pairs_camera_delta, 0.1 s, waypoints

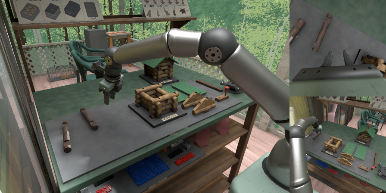R -159 12 840, -21 72 67, 46 -53 71, 34. Camera 504, 0 -90 -44

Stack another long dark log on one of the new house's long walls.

position x=-50 y=+18 z=+9 rotation rx=+0.7 ry=+7.5 rz=+11.2 grip=+3
